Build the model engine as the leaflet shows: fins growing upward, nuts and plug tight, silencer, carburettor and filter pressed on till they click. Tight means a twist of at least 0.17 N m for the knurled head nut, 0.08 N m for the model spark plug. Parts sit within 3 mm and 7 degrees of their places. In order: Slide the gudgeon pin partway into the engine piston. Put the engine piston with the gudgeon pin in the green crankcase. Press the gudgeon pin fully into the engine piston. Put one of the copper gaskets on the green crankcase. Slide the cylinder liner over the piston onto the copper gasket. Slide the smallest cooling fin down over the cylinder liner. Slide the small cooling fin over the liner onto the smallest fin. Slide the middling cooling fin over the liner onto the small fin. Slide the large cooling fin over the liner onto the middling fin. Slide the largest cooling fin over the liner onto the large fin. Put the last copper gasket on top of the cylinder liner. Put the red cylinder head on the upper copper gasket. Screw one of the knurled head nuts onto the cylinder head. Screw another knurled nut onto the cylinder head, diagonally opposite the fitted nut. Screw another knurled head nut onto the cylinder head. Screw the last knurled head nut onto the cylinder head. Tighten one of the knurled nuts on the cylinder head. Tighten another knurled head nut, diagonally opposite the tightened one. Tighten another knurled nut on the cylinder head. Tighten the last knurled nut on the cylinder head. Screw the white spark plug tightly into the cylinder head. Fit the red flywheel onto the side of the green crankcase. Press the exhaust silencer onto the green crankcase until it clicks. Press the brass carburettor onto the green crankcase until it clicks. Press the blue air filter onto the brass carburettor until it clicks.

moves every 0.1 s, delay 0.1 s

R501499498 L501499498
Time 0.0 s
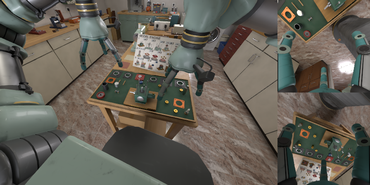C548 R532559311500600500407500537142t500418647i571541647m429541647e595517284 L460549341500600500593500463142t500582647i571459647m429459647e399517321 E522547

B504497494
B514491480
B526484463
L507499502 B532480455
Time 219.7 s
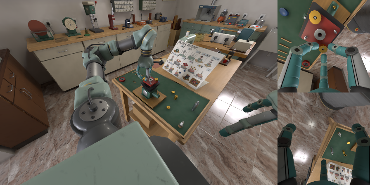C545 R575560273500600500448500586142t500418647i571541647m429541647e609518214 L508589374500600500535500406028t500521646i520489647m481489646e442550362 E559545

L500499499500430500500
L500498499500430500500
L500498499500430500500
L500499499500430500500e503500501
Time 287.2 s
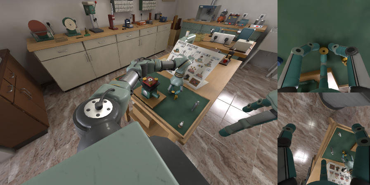C545 R575560273500600500448500586142t500418647i571541647m429541647e608518214 L566627380500600500580500439022t500520647i517491647m483490647e498566363 E559545

Lt500499500i498501499m502501499
Lt500495498i493504496m507504496
Lt500491495i488507493m512507493
Lt500489494i486508492m515508492
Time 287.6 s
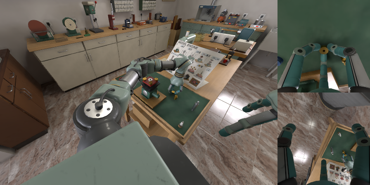C545 R575560273500600500448500586142t500418647i571541647m429541647e608518214 L566627380500600500580500439020t500519647i515491647m485491647e498566363 E559545

L500498498
hold
hold
hold
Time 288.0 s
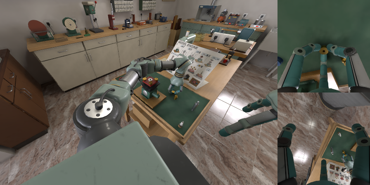C545 R575560273500600500448500586142t500418647i571541647m429541647e608518214 L566627380500600500580500440018t500517646i514492646m485491647e498566363 E559545

L498493499500498500500
L497487499500493500500
L492480499500482499500
L488477499500471500500
L484475500500462500500e488498503
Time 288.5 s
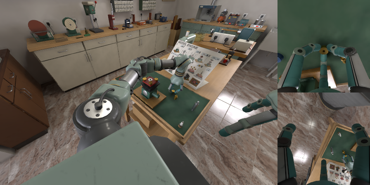C545 R575560273500600500448500586142t500418647i571541647m429541647e608518214 L565623380500600500586500449018t500517646i514492646m485491647e495564364 E559545

L483474500500458500500
L483473500500456500500
L483473500500456500500
L483473500499456500500
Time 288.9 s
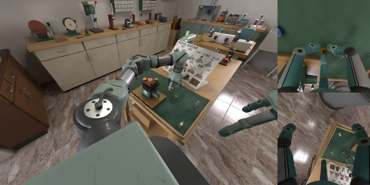C545 R575560273500600500448500586142t500418647i571541647m429541647e608518214 L560617380501600500599499488018t500517646i514492646m485491647e491564365 E559545

L482473500499456500500
L482473499499456500500
L483473499500455501500
L483473499500456501500e489488502
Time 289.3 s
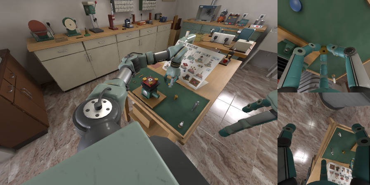C545 R575560273500600500448500586142t500418647i571541647m429541647e608518214 L555608381501600500592499539018t500517646i514492646m485491647e486561366 E559545

L483473500500456501500e488484502
L483473500500456500500e487484502
L483473500500456500500e488483502
L483473500500456500500e489484502
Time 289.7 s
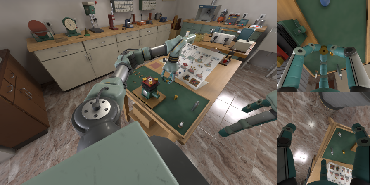C545 R575561273500600500448500586142t500418647i571541647m429541647e609518214 L549600381501600500561500579018t500517646i514492646m485491647e481557367 E559545

L482474500499456501500e489484500
L484477499499461501500e490487500
L486482499499466500500e491488500
L487486499500467500500e491492500
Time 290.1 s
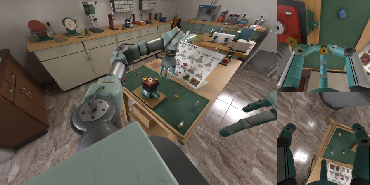C545 R575560273500600500448500586142t500418647i571541647m429541647e609518214 L544591382501600500515500599018t500517646i514492646m485491647e477551367 E559545

L487487500500464500500e492494500
L485488499500460501500e489493499
L484488500500458501500e488494499
L483489499500457501500e487493499
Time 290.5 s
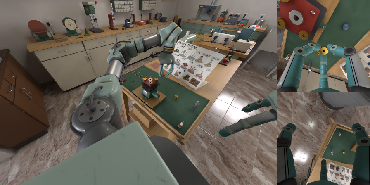C545 R575560273500600500448500586142t500418647i571541647m429541647e609518214 L539587382501600500475501597018t500517646i514492646m485491647e473548367 E559545

L483490500500456500500e487495499
L483492500500456500500
L483494500500456500500
L483495500500456500500e487500499
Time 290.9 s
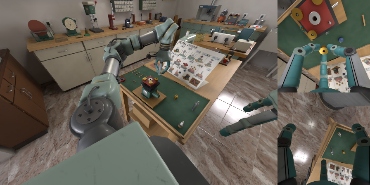C545 R575560273500600500448500586142t500418647i571541647m429541647e608517214 L534584382500600500431500572018t500517646i514492646m485491647e468546367 E559545

L483496500500456500500e487500499
L483498499500456500500e487501499
L483499499499456500500e489501499
L483500499499455500500
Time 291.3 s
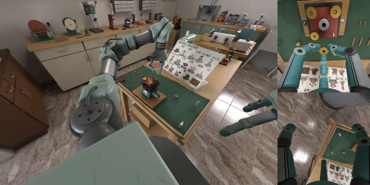C545 R575560273500600500448500586142t500418647i571541647m429541647e609518214 L528583383501600500404500529018t500517646i514492646m485491647e463546366 E559545

L483502500499456500500
L483503500500456500500
L483505500500457501500
L485504499500462501500
